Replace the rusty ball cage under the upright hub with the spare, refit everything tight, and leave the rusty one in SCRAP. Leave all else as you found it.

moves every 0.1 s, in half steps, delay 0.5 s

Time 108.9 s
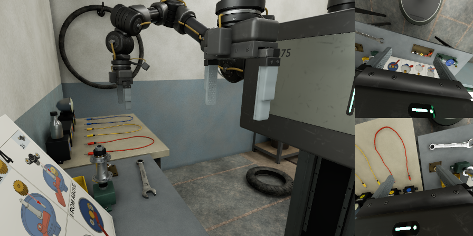C515 R451538427500600500546500411110e493448469 L524519329500600500546500411110e543437270

hold
B500500497
B500500488
B500500476
R502500504 B500500464
B500500453
B500500444
B500500436
L500500502 B500500430
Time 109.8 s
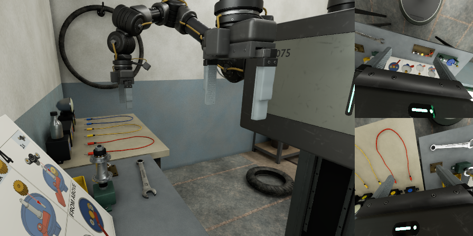C515 R453538432500600500543500410110e497448472 L523519331500600500543500410110e540437272

R502500502 B500500424
B500500422
B500500422
B500500423
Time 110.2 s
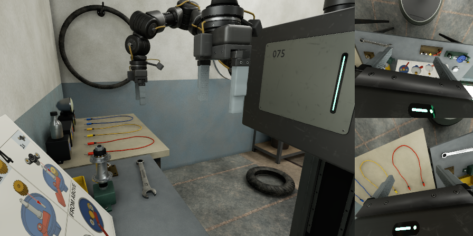C515 R466538454500600500528500404110e516448486 L519519344500600500528500404110e526437282

B500500424
B500500430
B500500436
R500498498 B500500443
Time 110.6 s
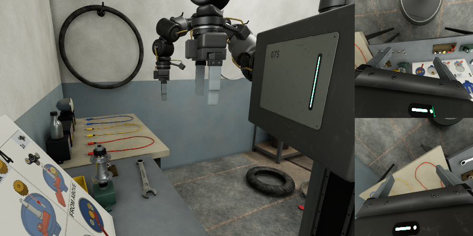C515 R491538482500600500505500400110e546449502 L516519362500600500505500400110e509437300

B500500452
R498498498 L500500496 B500500464
B500500474
R496500498 B500500487
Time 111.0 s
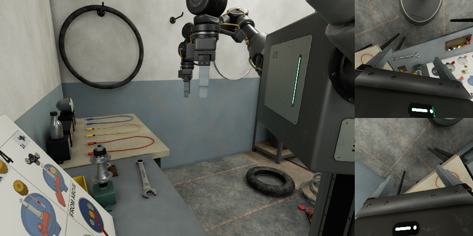C515 R519538501500600500484500401110e577449509 L518519379500600500484500401110e498437320

R496500498
hold
hold
L500498498
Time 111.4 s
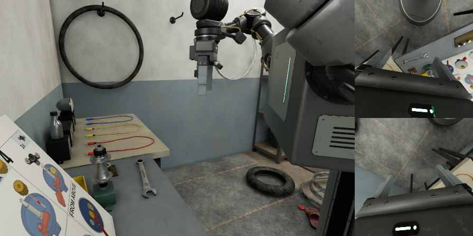C515 R535538509500600500472500404110e594448510 L521519388500600500472500404110e494437332

hold
hold
hold
L500486500500494500460
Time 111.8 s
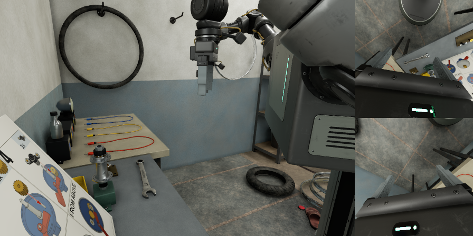C515 R536538509500600500472500404110e595448510 L520519388500600500471500404110e494437332

L496476498500486500460e517476487
L486484497500470500460e517476481
L476502495500452500460e501494486
L466520495500428500460e480518491
L460534492500410500469e470530497
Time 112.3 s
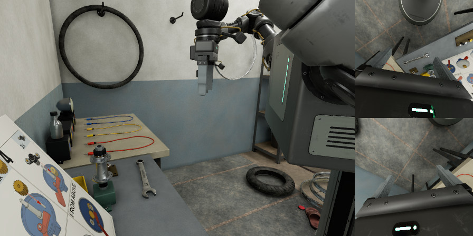C515 R536538509500600500472500404110e595448510 L521519388500600500472500404110e494437332

L462542492500400500500e466536499
L464542494500396500500e468536499
L468542495500394500500e482520495
L470540495500394500500e488514496
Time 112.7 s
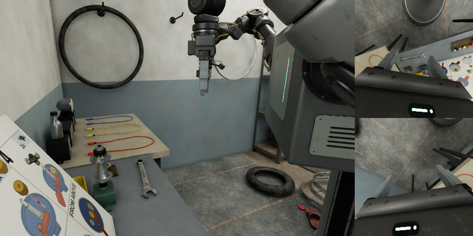C515 R536538509500600500472500404110e595448510 L517517387500600500499500400065e494435329

L470538493500394502500
L470538495500392502500
L472538495500394500500
L472538495500392500500
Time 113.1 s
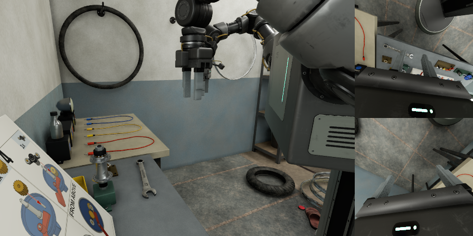C515 R536538509500600500472500404110e595448510 L509526386501600500567499426042e488442328

L472538495500392500500e478534497
L474538495500392502500e490514498
L476538495500392502500e492512498
L476536495500394500500e486524497
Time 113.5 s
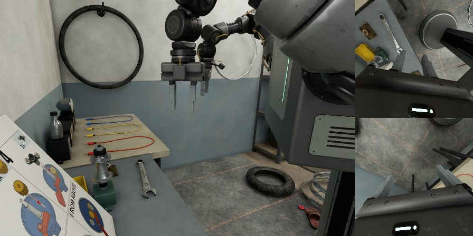C515 R536538509500600500472500404110e595448510 L503534385500600500600500495042e483448328

L474538497500394500500e480536497
L474540495500394500500e480540499
L476540495500392500500e480540497
L476538495500394500500
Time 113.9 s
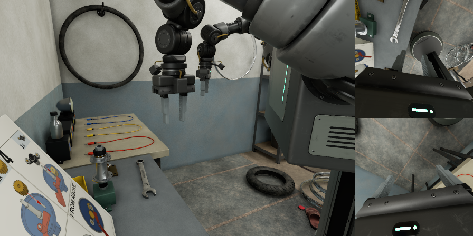C515 R536538509500600500472500404110e595448510 L497542384500600500574500567042e480453328

L476540495500392500500e490524500
L474542495500394502500e494520504
L474542495500392502500e488532499
L476544495500394500500e484546497
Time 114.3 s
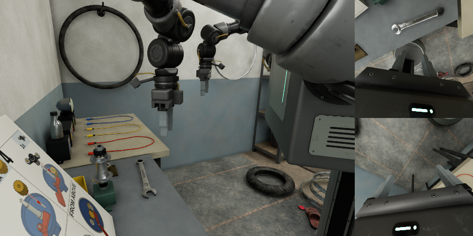C515 R536538509500600500472500404110e595448510 L492551383500600500505500600042e476461327

L474548495500392500500e482550495
L474550495500394500500e484552497
L478550497500402500500e486550497
L482548497500414500500e490548500
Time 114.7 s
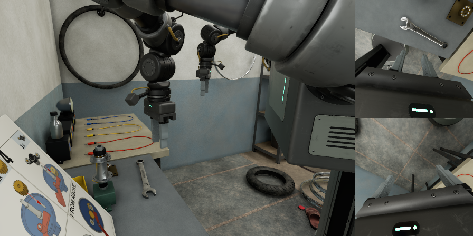C515 R536538509500600500472500404110e595448510 L486559382500600500433500574042e473468327

L488538497500434500500
L494526498500456500500
L498512498500478500500
hold
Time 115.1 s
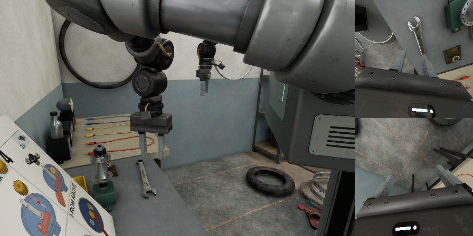C515 R536538509500600500472500404110e595448510 L481570381500600500400500505042e470479326

hold
hold
L490506508500504500500
L481512513500506500500
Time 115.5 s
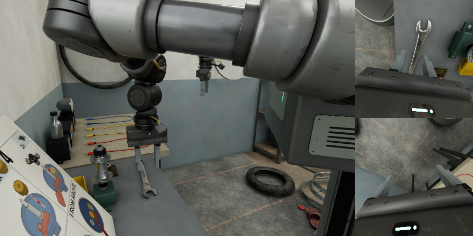C515 R536538509500600500472500404110e595448510 L479577381501600500407500463042e469485326

L481524513500506500500
L484534509500506502500
L490536506
L496532502502502500500
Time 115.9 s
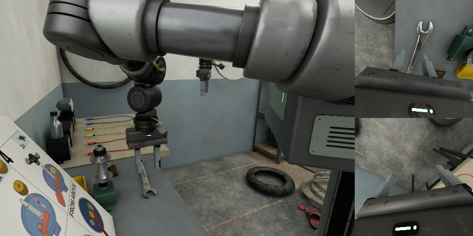C515 R536538509500600500472500404110e595448510 L478578382500600500407500463042e469485326

L502524500
L500514498
L500506500
L500506500
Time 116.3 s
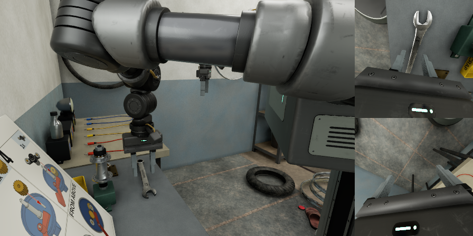C515 R536538509500600500472500404110e595448510 L474584384500600500406500467042e469490329

hold
hold
L500502500500500500460
L500496500500500500460
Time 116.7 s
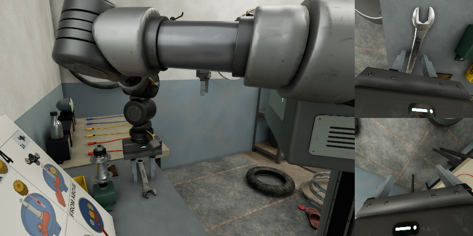C515 R536538509500600500472500404110e595448510 L474587384500600500406500467041e469492329

L500480500500500500460
L498460500500502500467
L492438508500504500500e506450500
L483420519500508500500e512436508
L473408529500512500500e521420519
L465404533500516500500e529414525
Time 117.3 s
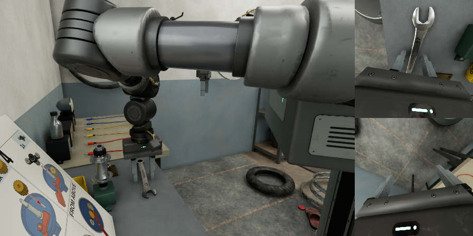C515 R536538509500600500472500404110e595448510 L474586384500600500406500467026e469491329

L459406528500516500500e529424523
L459416518500512500500e523442515
L468438497500508500500
L475460477500506500500
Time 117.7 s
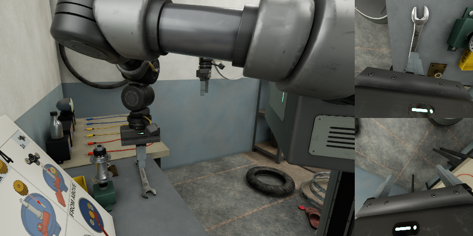C515 R536538509500600500472500404110e595448510 L472572387500600500404500471000e471478330

L485482469500504500500
L493494474
L501500484
hold
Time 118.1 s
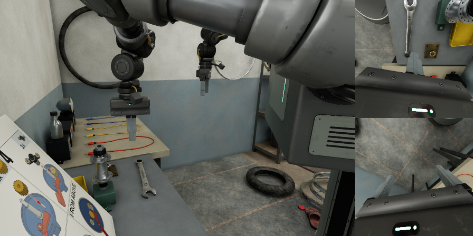C515 R536538509500600500472500404110e595448510 L464553392500600500402500481000e476465333

hold
hold
L500486500500500500540
L502474498500498500540e512474499
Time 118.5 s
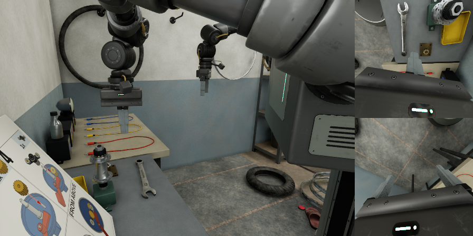C515 R536538509500600500472500404110e595448510 L461550386500600500401500483000e475463328

L512484495500498500540e514470497
L524508491500496500540e504488492
L531538485500494500540
L535564483500492500529
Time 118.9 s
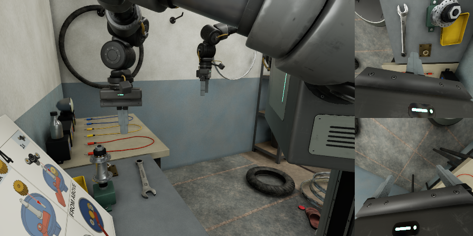C515 R536538509500600500472500404110e595448510 L461550386500600500401500483000e475463328

L539584482500488500500
L541596482500486500500
L533590485500488500500
L524580489500490500500
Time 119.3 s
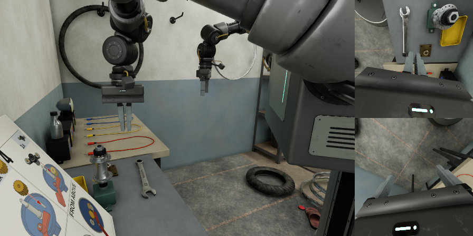C515 R536538509500600500472500404110e595448510 L465548385500600500402500481020e476460326

L514560495500494500500
L510542496500496498500
L504520498
hold
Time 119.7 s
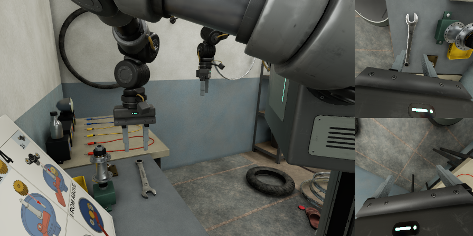C515 R536538509500600500472500404110e595448510 L473567381500600500404500473042e471473325

hold
L499510512
L497522522
L497530520
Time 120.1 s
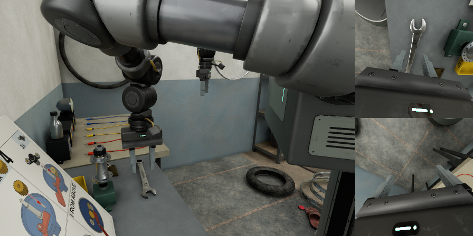C515 R536538509500600500472500404110e595448510 L475578380500600500405500468042e469481326

L497530512
L500526504
L500520500
hold
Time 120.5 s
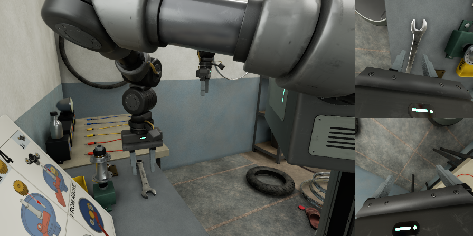C515 R536538509500600500472500404110e595448510 L475580381500600500405500468042e470483328

L500504500
hold
hold
L500500498500500500460
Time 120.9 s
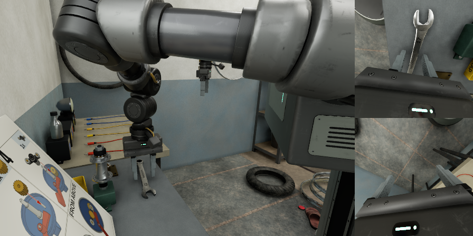C515 R536538509500600500472500404110e595448510 L475586384500600500405500468042e469487331

L500500500500500500460
L500500500500500500463
hold
hold
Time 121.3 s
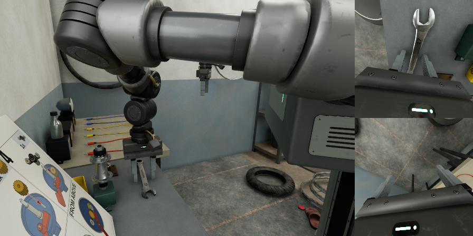C515 R536538509500600500472500404110e595448510 L475587384500600500405500468042e469488331

hold
L500496500
L500482500
L498460500
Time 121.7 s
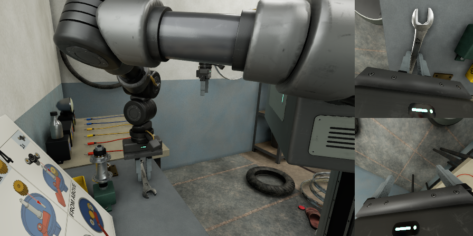C515 R536538509500600500472500404110e595448510 L475587384500600500405500468017e469488331

L492438508500506502500
L481418517500512500500
L471406527500514500500e520430511
L463402530500516500500e523430515
L457406524500516500500e523438513
L457414514500516500500e522446507
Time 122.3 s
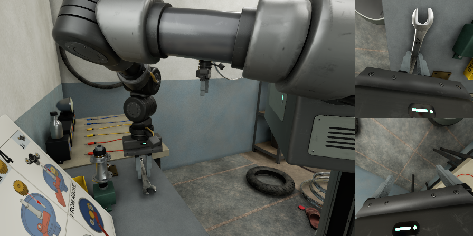C515 R536538509500600500472500404110e595448510 L474581384500600500405500469017e470482330

L464436494500512500500e514458493
L475460477500508500500e505472478
L485482469e499484472
L493494474
